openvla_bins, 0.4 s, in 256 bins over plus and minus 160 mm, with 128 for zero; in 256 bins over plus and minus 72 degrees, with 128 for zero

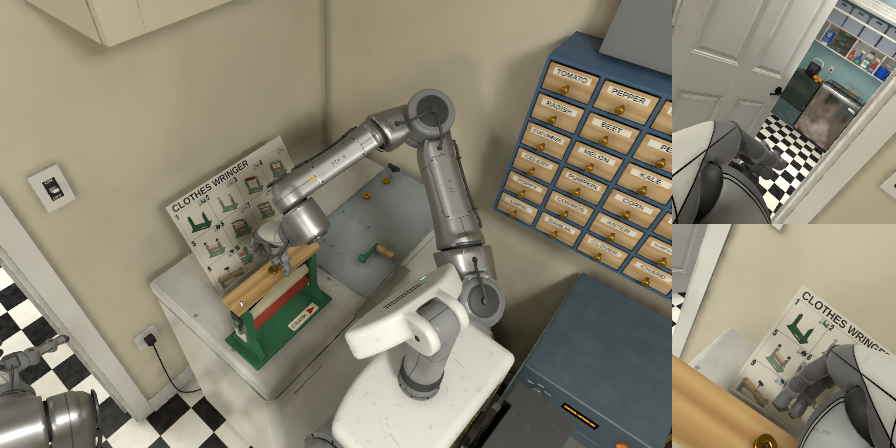R -150 93 1101, -1 68 73, -74 -49 45, 68, tips 12 9 134, 26 93 136, 7 93 135, -11 43 71. L -553 206 826, 0 -36 93, 100 -6 -3, 104, tips 9 10 133, 25 -112 135, 6 -113 135, -11 -113 131. Base. Camera 1124, 1 -68 -73

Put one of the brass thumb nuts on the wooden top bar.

153 82 146 128 136 137 167 128 128 128 128 128 128 128 128 128 128 128 128 128 128 128 128 128 128 255 128 128 128 128 128 128 128 128 128 128 128 128 128 128 128
